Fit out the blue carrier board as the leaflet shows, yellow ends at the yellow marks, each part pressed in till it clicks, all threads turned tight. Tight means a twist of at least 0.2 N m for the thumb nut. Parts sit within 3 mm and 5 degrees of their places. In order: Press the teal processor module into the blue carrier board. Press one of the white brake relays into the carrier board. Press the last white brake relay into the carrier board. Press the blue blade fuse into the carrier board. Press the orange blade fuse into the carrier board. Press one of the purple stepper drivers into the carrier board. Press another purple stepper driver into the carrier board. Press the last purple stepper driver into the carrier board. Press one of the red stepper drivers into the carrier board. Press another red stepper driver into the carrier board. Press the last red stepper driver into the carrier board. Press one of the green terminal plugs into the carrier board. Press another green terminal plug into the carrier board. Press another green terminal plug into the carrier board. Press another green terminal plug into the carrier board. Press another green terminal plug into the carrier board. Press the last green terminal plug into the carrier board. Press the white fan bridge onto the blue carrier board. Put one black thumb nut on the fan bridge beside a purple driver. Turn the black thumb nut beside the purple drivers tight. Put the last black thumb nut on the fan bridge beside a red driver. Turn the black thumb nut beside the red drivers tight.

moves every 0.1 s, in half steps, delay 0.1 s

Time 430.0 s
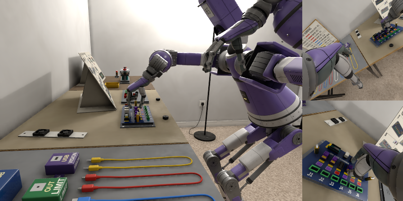C515 R483565474500600500400500492015t515526625i515568625m507543570r490541563e527514549 L556513402500600500599500511096t515512623i521394624m504394625r487393622e628514375

R495460516r500500502
R490450536m500500502r500500501
R481458563
R474474583m500500501
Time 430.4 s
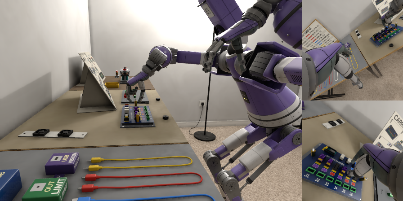C515 R482558477500600500400500492015t515526624i515568625m506543573r490540566e527510553 L556513402500600500599500511096t515512623i521394624m504394625r487393622e628514375

R470488597500498500500
R470494603
R472500601500498498500
R470500601500498498500
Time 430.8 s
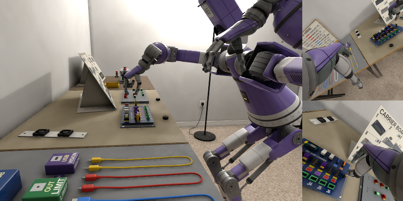C515 R476554497499600500400499491014t515526624i515568625m506543574r490540566e530509569 L556513402500600500599500511096t515512623i521394624m504394625r487393622e628514375

R470500599500498500500
R470500601500498500500
R470502603
R470504599500498500500
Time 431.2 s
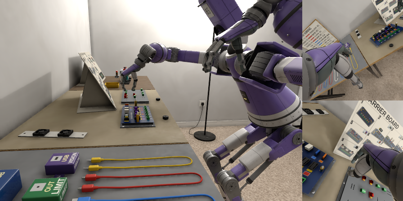C515 R469554518500600500401500489014t515526624i515568625m506543574r490540566e536510584 L556513402500600500599500511096t515512623i521394624m504394625r487393622e628514375

R472512595
R474520583
R481530563e515508523
R488538538
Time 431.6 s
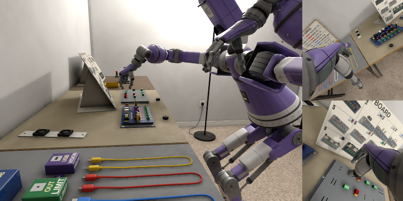C515 R463557540500600500401500489014t515526624i515568625m506543574r490540566e543513595 L556513402500600500599500511096t515512623i521394624m504394625r487393622e628514375

R495534518
R498526506
hold
R500504500
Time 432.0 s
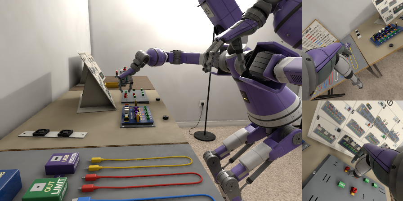C515 R462563544500600500401500488014t515526624i515568625m506543574r490540566e543515596 L556513402500600500599500511096t515512623i521394624m504394625r487393622e628514375

hold
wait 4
R500506500
R500514500
R498520500
